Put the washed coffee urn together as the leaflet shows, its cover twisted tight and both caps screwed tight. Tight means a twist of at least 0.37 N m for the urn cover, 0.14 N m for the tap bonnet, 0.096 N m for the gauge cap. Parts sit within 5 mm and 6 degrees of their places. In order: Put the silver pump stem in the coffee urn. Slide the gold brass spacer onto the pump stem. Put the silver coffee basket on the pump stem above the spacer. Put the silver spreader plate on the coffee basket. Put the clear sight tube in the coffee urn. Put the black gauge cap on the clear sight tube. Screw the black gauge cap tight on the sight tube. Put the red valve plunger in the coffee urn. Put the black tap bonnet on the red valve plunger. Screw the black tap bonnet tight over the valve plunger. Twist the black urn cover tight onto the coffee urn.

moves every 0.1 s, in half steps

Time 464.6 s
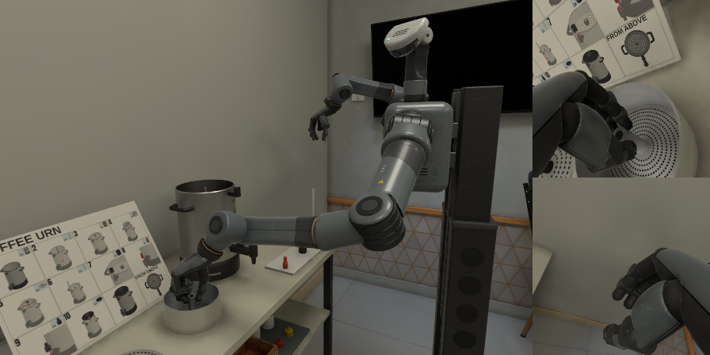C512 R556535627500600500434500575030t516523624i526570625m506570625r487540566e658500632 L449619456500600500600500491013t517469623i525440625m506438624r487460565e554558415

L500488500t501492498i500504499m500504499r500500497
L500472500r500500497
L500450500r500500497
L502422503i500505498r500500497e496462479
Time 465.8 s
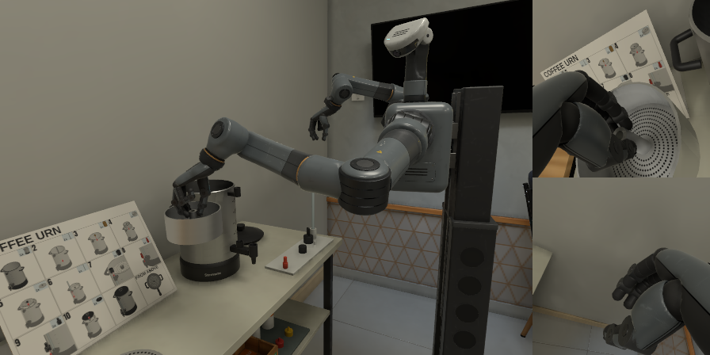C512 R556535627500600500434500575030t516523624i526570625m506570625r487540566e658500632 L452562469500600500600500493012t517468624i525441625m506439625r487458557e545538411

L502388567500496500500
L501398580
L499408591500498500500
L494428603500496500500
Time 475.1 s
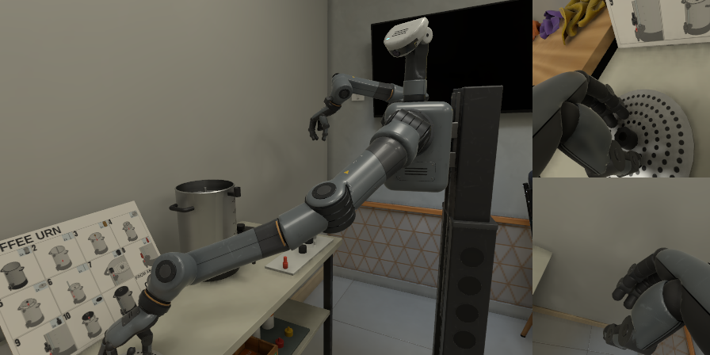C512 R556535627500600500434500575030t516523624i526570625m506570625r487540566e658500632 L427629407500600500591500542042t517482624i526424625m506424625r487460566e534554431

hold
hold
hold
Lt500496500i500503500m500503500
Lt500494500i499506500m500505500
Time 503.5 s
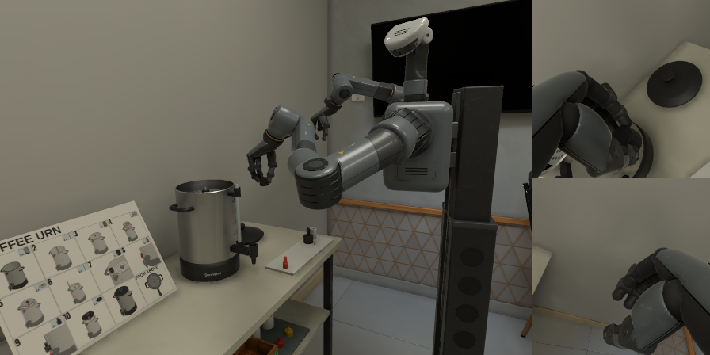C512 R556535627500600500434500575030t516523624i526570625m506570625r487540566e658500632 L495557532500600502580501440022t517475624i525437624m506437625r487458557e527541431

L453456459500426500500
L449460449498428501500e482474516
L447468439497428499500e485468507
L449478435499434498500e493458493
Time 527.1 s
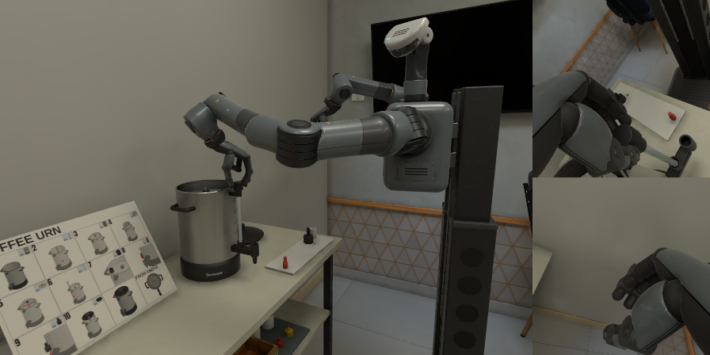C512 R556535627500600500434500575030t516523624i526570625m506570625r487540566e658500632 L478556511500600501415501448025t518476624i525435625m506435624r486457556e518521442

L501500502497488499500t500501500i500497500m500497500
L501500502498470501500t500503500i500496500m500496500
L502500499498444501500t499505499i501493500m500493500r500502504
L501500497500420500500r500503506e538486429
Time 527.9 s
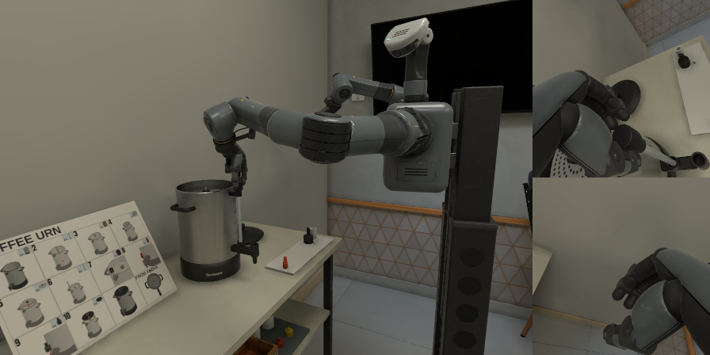C512 R556535627500600500434500575030t516523624i526570625m506570625r487540566e658501632 L478556511500600499494499400038t517481623i526427625m506427624r487460565e531516421

L500500500501404502500e545462459
L500500500501408502500r500500501
L500500500501408502500
L500502500500406500500
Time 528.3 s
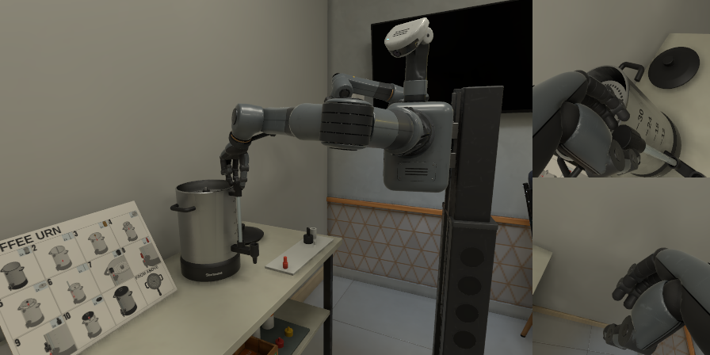C512 R556535627500600500434500575030t516523624i526570625m506570625r487540566e658500632 L477556511500600500561499421036t517479623i526427625m506427624r487460566e539510414

L500500500500404500500
L499500498501402502500
L497500499499402503500e457520537
L497498499498406501500
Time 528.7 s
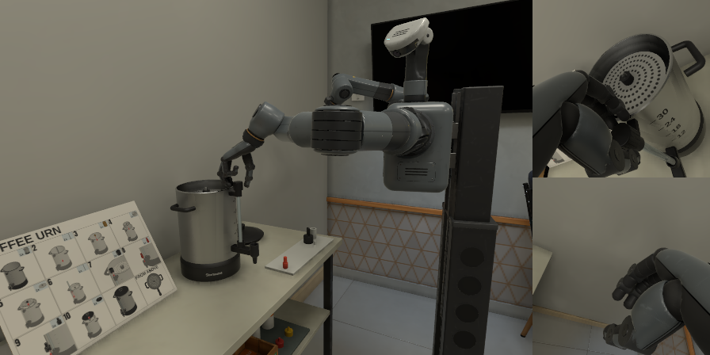C512 R556535627500600500434500575030t516523624i526570625m506570625r487540566e658501632 L477556511500600501598500481036t517479623i526427625m506427624r487460567e533513419

L499498498498426501500
L500500500498452501500
L502500499498474501500
hold
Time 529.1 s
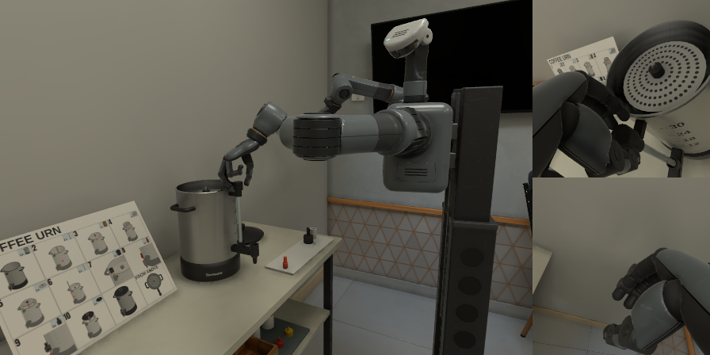C512 R556535627500600500434500575030t516523624i526570625m506570625r487540566e658501632 L477556511500600501598500522036t517479623i526427625m506427624r487460567e526516427

hold
L500500500499500498500
hold
Li500502500
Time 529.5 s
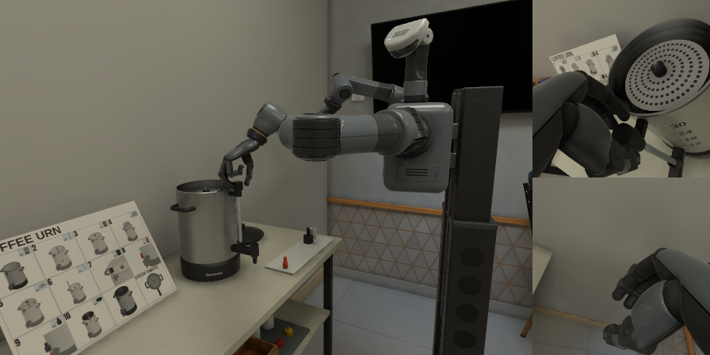C512 R556535627500600500434500575030t516523624i526570625m506570625r487540566e658501632 L477556511500600500597500522036t517479623i526427625m506427624r487460567e526516427

Lt500496500i499505500m500504500
Li499505500
L500500500500498500500t500496500i499506500m500504500
Lt500496500i499506500m500504500
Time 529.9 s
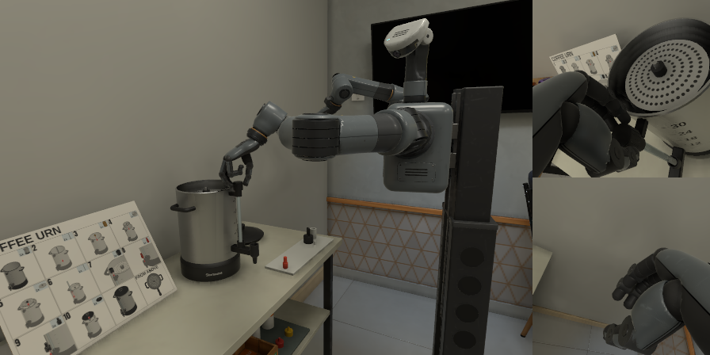C512 R556535627500600500434500575030t516523624i526570625m506570625r487540566e658501632 L477556511500600500597500523028t517476623i525432625m506431624r487460567e526516428

Li499506500m500504500
Lt500496500i500501499m500504500
L502500499500498500500t500501500i500500499m500504500
Lt500498500i500504499m500501500
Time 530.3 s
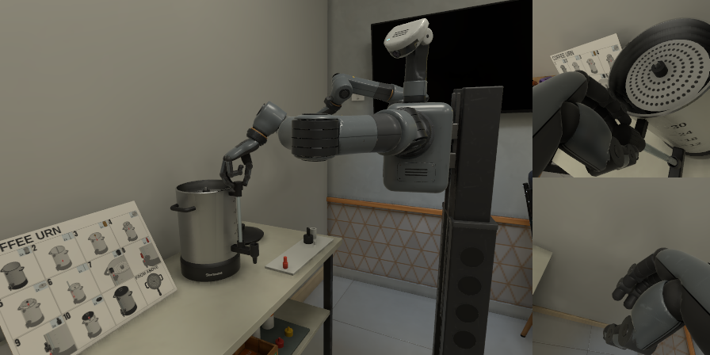C512 R556535627500600500434500575030t516523624i526570625m506570625r487540566e658501632 L477556510500600500597500524024t517475624i525434625m506434625r487460567e526516428

L500500500500510500500t500495499i499507499m500501499r500500499
L500500500500524500500t500493499m500502499r500500497
L502500499500548500500
L503500501500574500500r500500497
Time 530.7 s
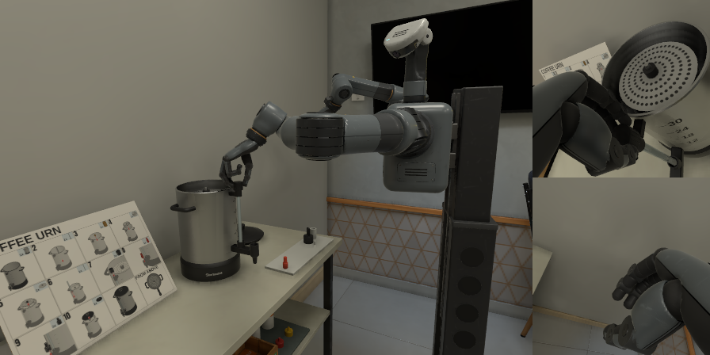C512 R556535627500600500434500575030t516523624i526570625m506570625r487540566e658501632 L477556511500600500600500504023t516474624i525436625m506434624r487460564e529515424

L501500502502590499500t501493498m500503499r500500497e551470449
L501502502502598499500t501492498r500500497
L500502500502598499500t502491498i499506499r500500497
L500502500502596499500r500500497
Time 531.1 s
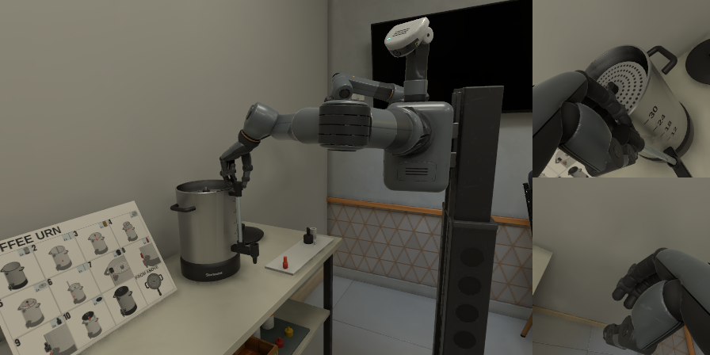C512 R556535627500600500434500575030t516523624i526570625m506570625r487540566e658500632 L477556511500600499579499438022t516474623i525436625m506435624r487460561e538510415

L500500500502594499500
L500500500500592500500r500499498
L500502500500592500500
L500502500500596500500
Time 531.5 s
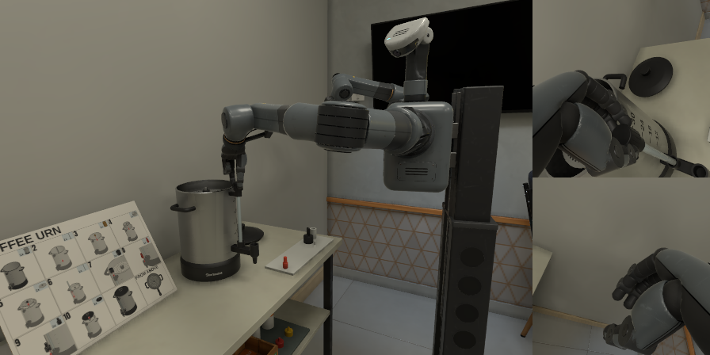C512 R556535627500600500434500575030t516523624i526570625m506570625r487540566e658500632 L478556511500600500520500402022t517474623i525436625m506435624r487459558e535512417

L501500502500600500500r500499499
L501500502499602498500
Re500500500 L500500500499600498500e444524576
L500500500499596498500
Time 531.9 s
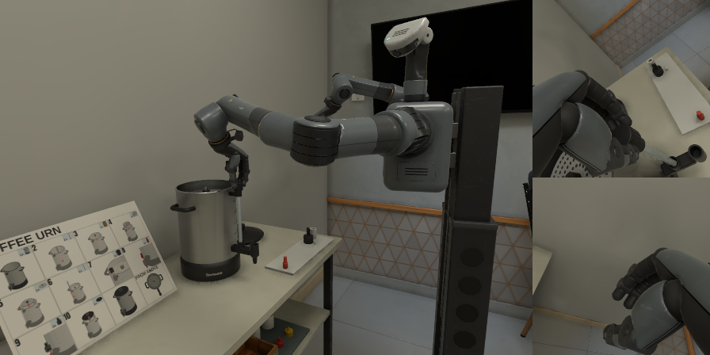C512 R556535627500600500434500575030t516523624i526570625m506570625r487540566e658500632 L478556510500600501448501414022t517474624i525436625m506435624r487458557e524519430

L501500502497582499500
L501500502498558501500
L501500502498534501500t497491498m500501500r500499499
L501500502497516499500
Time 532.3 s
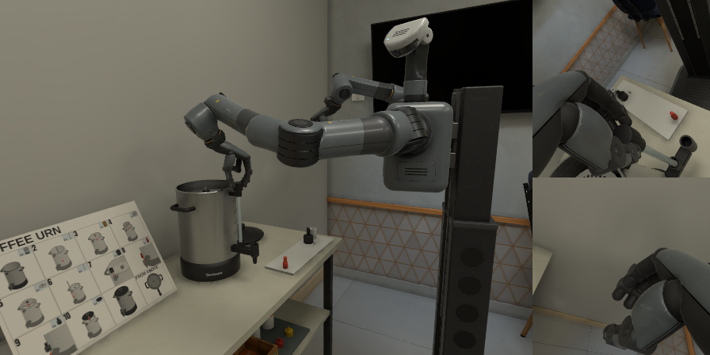C512 R556535627500600500434500575030t516523624i526570625m506570625r487540566e658500632 L478556510500600501416501446022t520475624i525437625m506436624r487458557e518521441

hold
hold
Lt497493499i500504499
L499500503498502501500t499497500i500501500
Lt500501500i500499500m500499500
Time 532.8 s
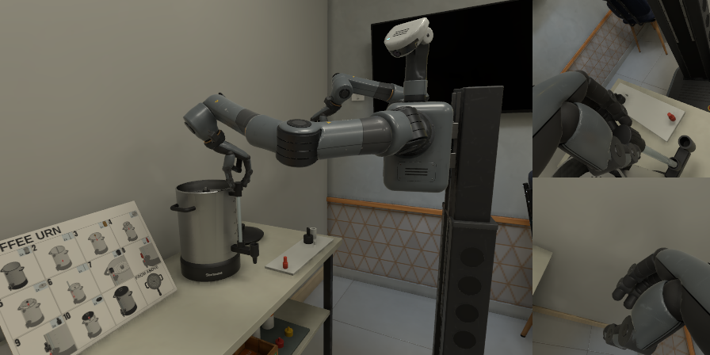C512 R556535627500600500434500575030t516523624i526570625m506570625r487540566e658500632 L478556510501600501415501448022t519475624i525436625m506436624r486457556e518521442

L499500503498498501500t500501500i500499500
L501500502498486501500t500502500i500498500m500497500
L500500500498470501500t500502500i500497500m500497500
L500500500498444501500t500504499i501494499m500494500r500501501e524492452
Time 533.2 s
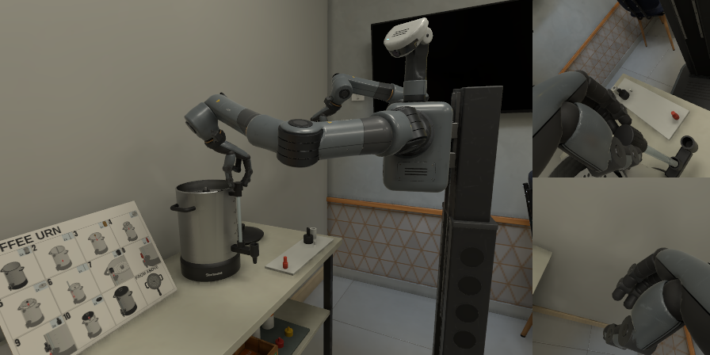C512 R556535627500600500434500575030t516523624i526570625m506570625r487540566e658500632 L478556511500600500421500439028t519478624i525434625m506434624r486457556e519521439

L500502500500422500500t498505499i501492499m500494500r500501505
L501500497500408500500r500503506e547476425
L501500497500402500500t498500500m500497501r500502507
L500500500501400502500t499498500i500499500r500501505
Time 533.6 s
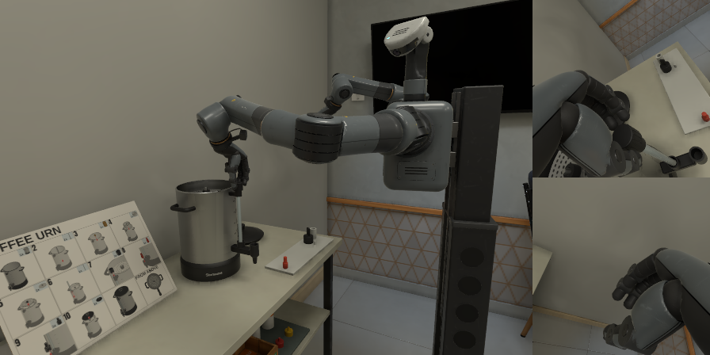C512 R556535627500600500434500575030t516523624i526570625m506570625r487540566e658500632 L478556511500600499475499403039t518482623i526427624m506428624r487460562e528516424

L500500500501400502500r500500504
L500500500501404502500
L501500502501406502500
L501500502500408500500r500500501
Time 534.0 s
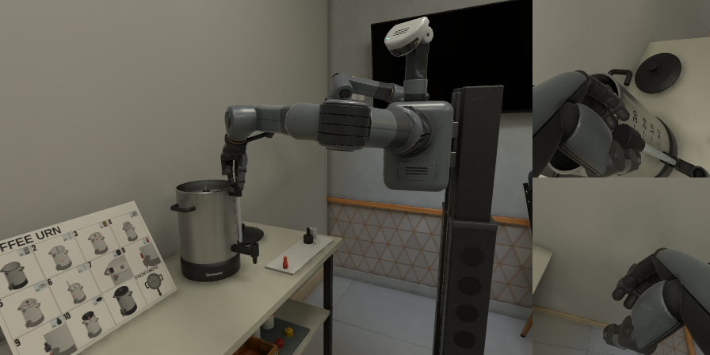C512 R556535627500600500434500575030t516523624i526570625m506570625r487540566e658500632 L477557511500600499546499411037t517480623i526426624m506427625r487460566e538510415

L500500500501410502500
L500500500501408502500
L500500500500404500500e471512525
L497500499498402501500
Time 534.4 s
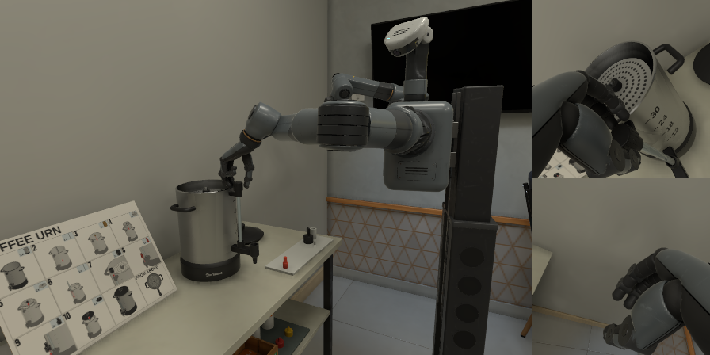C512 R556535627500600500434500575030t516523624i526570625m506570625r487540566e658500632 L478557511501600500592499462037t517480623i526426624m506427625r487460567e536511417

L497498499499406503500
L497498499499422503500
L499500498498448501500
L502500499497472499500
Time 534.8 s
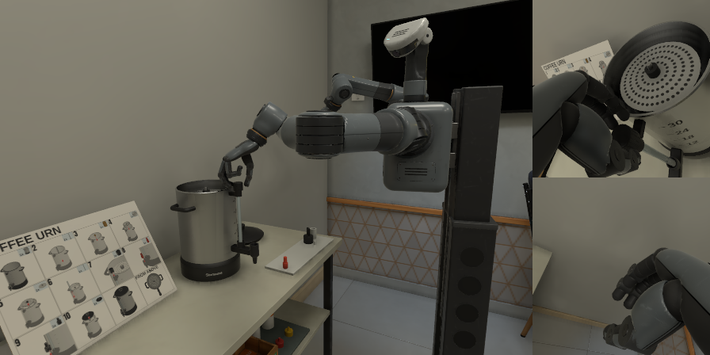C512 R556535627500600500434500575030t516523624i526570625m506570625r487540566e658500632 L477557511500600501598500518037t517480623i526426624m506427625r487460567e527515426

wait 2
L500500500500500500500
hold
Lm500501499
Lt500496500i500504500m500506499
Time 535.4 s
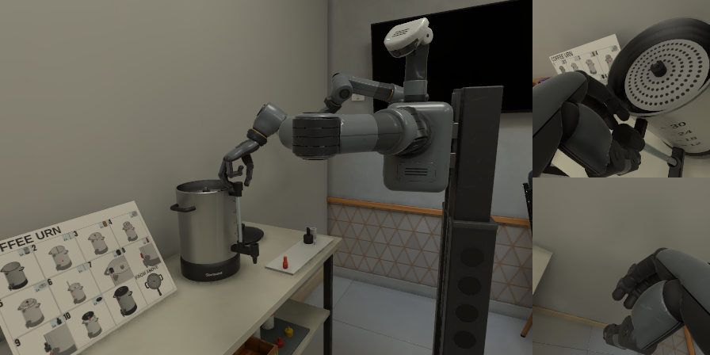C512 R556535627500600500434500575030t516523624i526570625m506570625r487540566e658500632 L477557511500600500597500522037t517480623i526426624m506427625r487460567e526516427

Lm500505500
L500500500500498500500t500496500i500504500m500504500
Lt500496500i500504500m500504500
Li500504500m500505500
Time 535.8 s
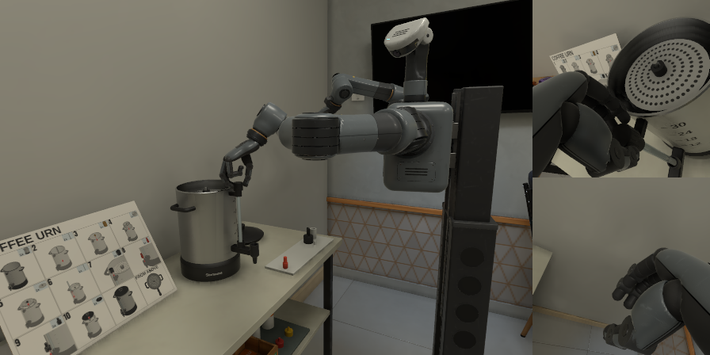C512 R556535627500600500434500575030t516523624i526570625m506570625r487540566e658500632 L477557511500600500597500523027t517476623i526431624m506433624r487460567e526516428

Lt500497500i500504500
L500498500500498500500t500502500i500504500m500499500
Li500505500m500499500
L500500500500514500500t500497500i500501500m500502500
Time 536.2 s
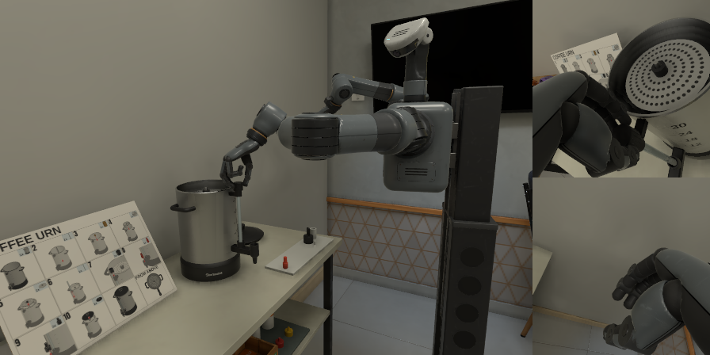C512 R556535627500600500434500575030t516523624i526570625m506570625r487540566e658500632 L477556511500600500597500524026t517476624i525435625m506434625r487460567e526516428

L502500499500538500500t500492499i500502499m500505499r500500498
L501500497500554500500t500494499i500500499m500504499r500500497
L501500497500558500500i500502499m500504499
L499500498500542500500t499495499i500503499r500500497
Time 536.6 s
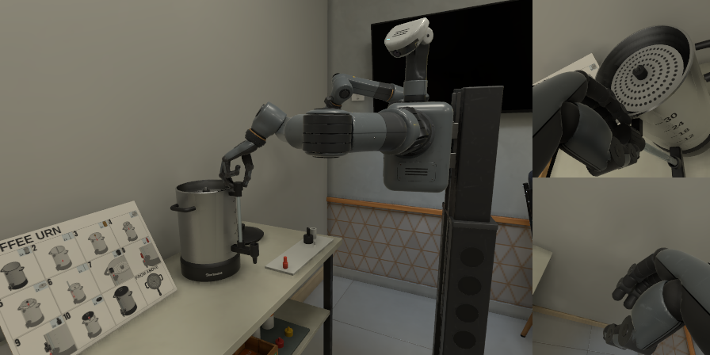C512 R557535627500600500434500575030t516523624i526570625m506570625r487540566e658500632 L477557510500600499599500489022t518474623i525435624m506436625r487460564e531514421

L497500499502518499500t498494499i500504499r500500497e512486490
Li500505499r500500497
Lt497492498r500500497
L500500500t497491498m500503499r500500497
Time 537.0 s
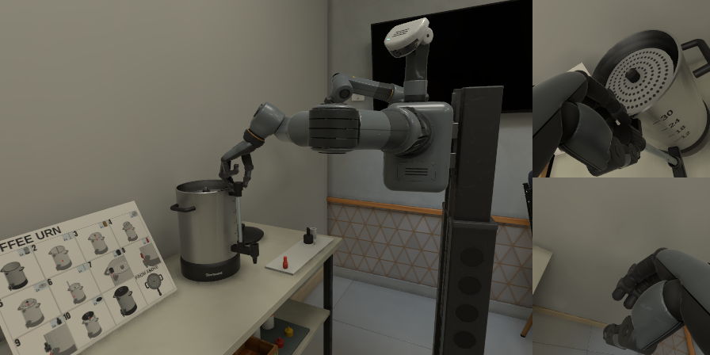C512 R556535627500600500434500575030t516523624i526570625m506570625r487540566e658500632 L477557510500600500598500481022t519475624i525435624m506437625r487460561e533512419

Lt498486497i499507499m500505498r500499498
L500500500500502500500t498484496i499508498m500506497r500499498
L500500500500506500500
L498500501500510500500r500499498
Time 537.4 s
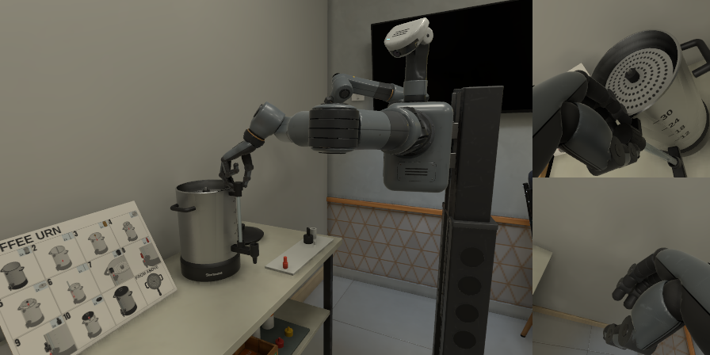C512 R556535627500600500434500575030t516523624i526570625m506570625r487540566e658500632 L477557510500600500598500480021t519474624i525435625m506438624r487459558e533512419

L500500500500516500500
L501500502500524500500
L499500503500526500500
L501500502500520500500
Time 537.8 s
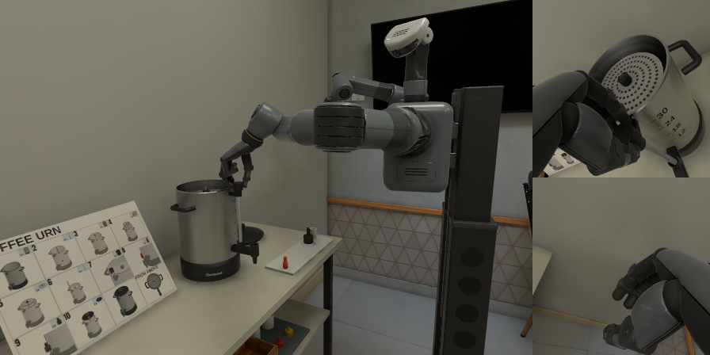C512 R556535627500600500434500575030t516523624i526570625m506570625r487540566e658500632 L477557510500600500594500466021t519474624i525435625m506438624r487458557e535511417

L500500500501512502500
hold
L501500502500502500500t497484495r500499500
hold
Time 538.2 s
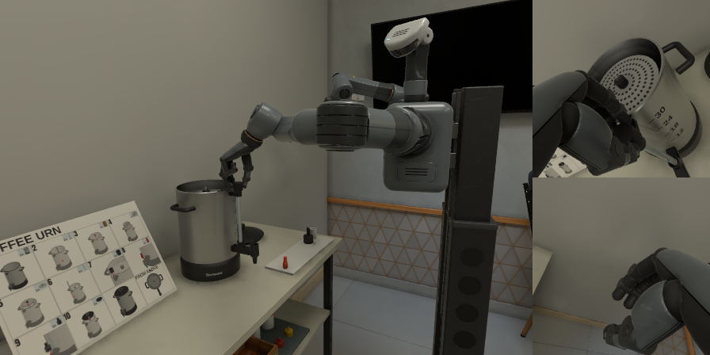C512 R556535627500600500434500575030t516523624i526570625m506570625r487540566e658500632 L477557510500600500592500461021t519473623i525435625m506438624r486458557e536511416

Lt496485496
Lt498493498i500504499m500503499
Lt501500500i500499500m500501500r500501500
L499500503500502500500t500501500m500499500
Lt500501500i500498500m500498500
L500500500500502500500t500502500i500498500m500497500
L500500500t500503500i500496500m500497500
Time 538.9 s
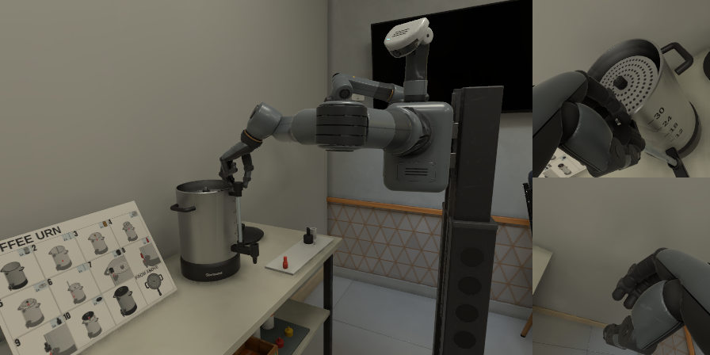C512 R556535627500600500434500575030t516523624i526570625m506570625r487540566e658500632 L477557511500600500592500460026t519476624i525433625m506435624r487458557e536511416

L500500500500502500500t499506500i501494500m500492500r500501504
Lt499504500r500502506
L499494498t498501500r500502506
L499488498r500500506
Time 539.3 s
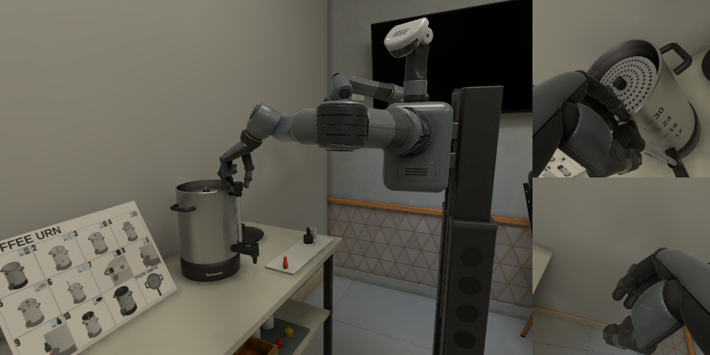C512 R556535627500600500434500575030t516523624i526570625m506570625r487540566e658500632 L477556511500600500591500459037t518480624i526427625m506428624r487460562e536510416

L500472500
L503456501498504501500
L518446517497518502500r500500502
L538442542494536502500
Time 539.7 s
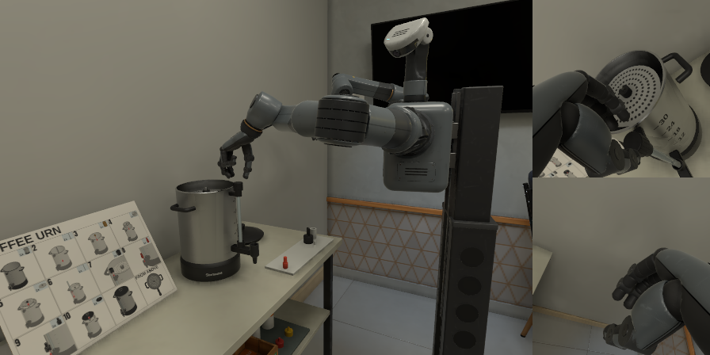C512 R556535627500600500434500575030t516523624i526570625m506570625r487540566e658500632 L478548512499600499589501454036t517479624i526427625m506427624r487459566e536508417

L557466561492552503500
L567506571494562506500
L563548562494566506500
L549576540494570509500e494524502
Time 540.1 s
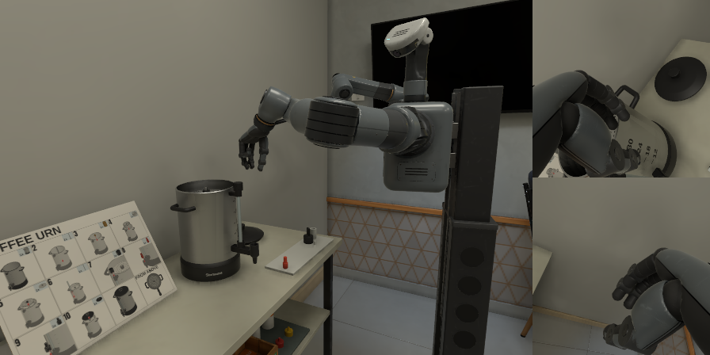C512 R557535627500600500434500575030t516523624i526570625m506570625r487540566e658500632 L492548526493600495560500420036t517479624i526427625m506427624r487460567e532510420

L538592519496572509500e505522492
L532598501496572509500
L527600487499574510500
L524598482499574510500
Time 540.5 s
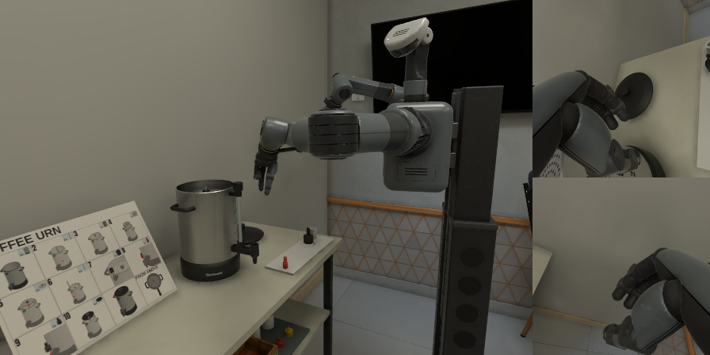C512 R556535627500600500434500575030t516523624i526570625m506570625r487540566e658500632 L499569527483599499508500400036t517479624i526427625m506427624r487460567e534515418

L522598479502572511500
L522600474504572510500
L521600470505572511500
L525604468505570511500
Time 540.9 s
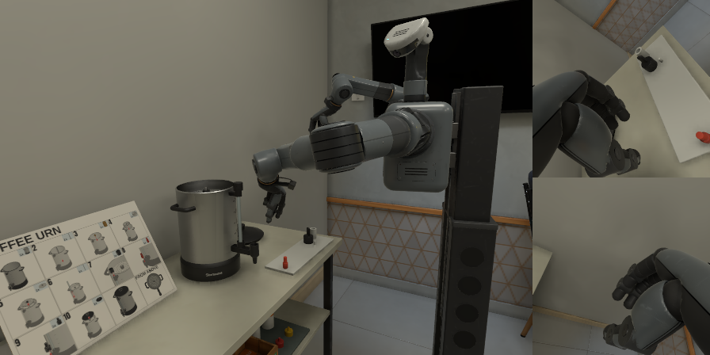C512 R556535627500600500434500575030t516523624i526570625m506570625r487540566e658500632 L503591522478597511456501410036t517479624i526427625m506427624r487460567e535522417

L526600469505562508500
L524588471504550507500
L518564479503534505500
L511538488501520502500
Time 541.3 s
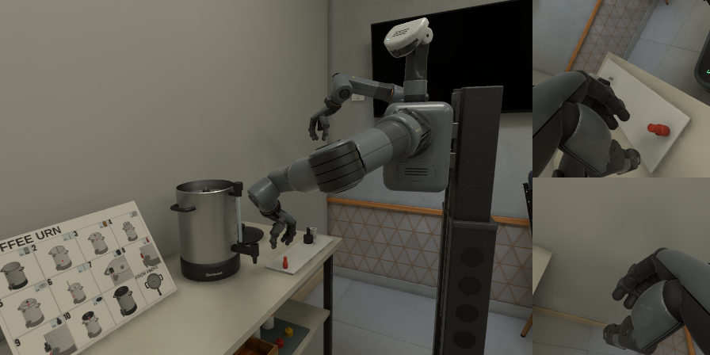C512 R556535627500600500434500575030t516523624i526570625m506570625r487540566e658500632 L508610517480595523426500433036t517479624i526427625m506427624r487460567e535531418

L506516494
L501504497498502501500
hold
hold
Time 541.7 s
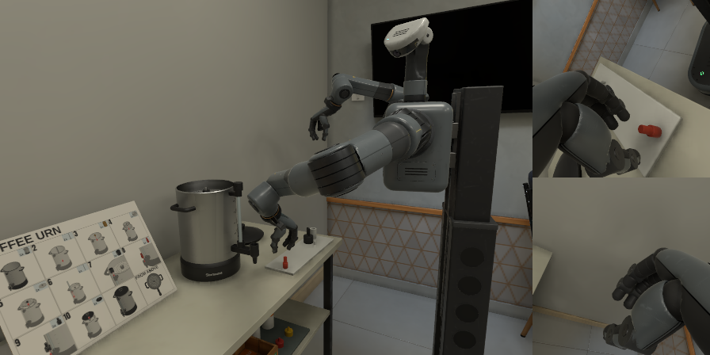C512 R556535627500600500434500575030t516523624i526570625m506570625r487540566e658500632 L509612516480595523423500436036t517479624i526427625m506427624r487460567e535532419

L509506504t500496500i500504500m500503500
L518514505t500497500i500502500m500501500
L518532505t501492498i500504499m500503499r500500498e498508504
L512544504t500499500i500501500m500501500r500500499
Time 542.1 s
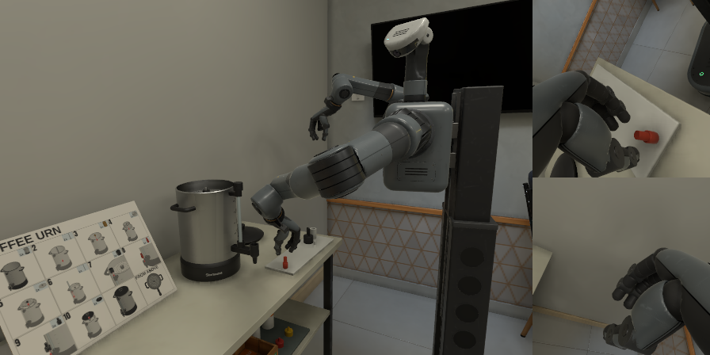C512 R556535627500600500434500575030t516523624i526570625m506570625r487540566e658500632 L512616517480595523423500436030t517476623i526430625m506429624r487460567e535533419

L504538502t500494499i500503500m500503500r500500499
L502524499t499502501i500501501m500501501r500500501
L500510500t500498500i500502500m500502500
Lt500503501i500499500m500500501
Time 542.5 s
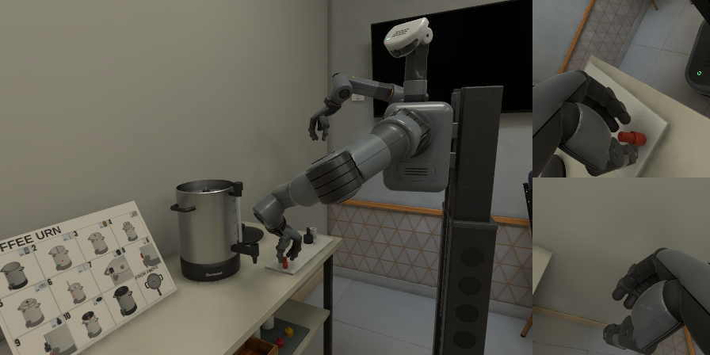C512 R556535627500600500434500575030t516523624i526570625m506570625r487540566e658500632 L512622517481595523423500436026t517474623i525432625m506431625r487460566e534536420

Lm500500499
Lt500502500i500499500m500499500
Lt500497500i500503500m500503500
Lt500494500i500505500m500504501
Lt500495500i500505500m500505500
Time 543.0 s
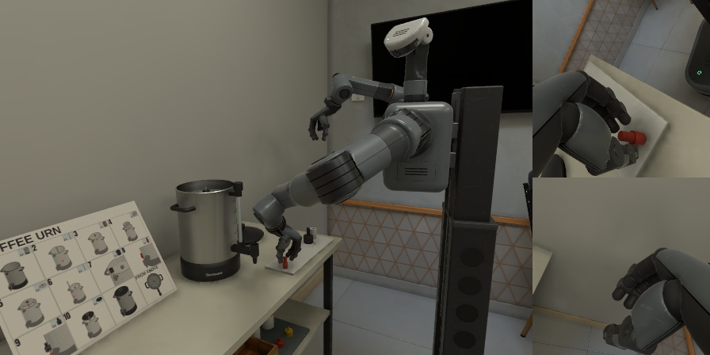C512 R556535627500600500434500575030t516523624i526570625m506570625r487540566e658500632 L512621517480595523423500436023t517473624i525434625m506433625r487460567e534536420

Lt500495500i500505500m500506500
Lt500495500i500505500m500506500
Li499505500m500505500
Lt500495500i499506500m500506500
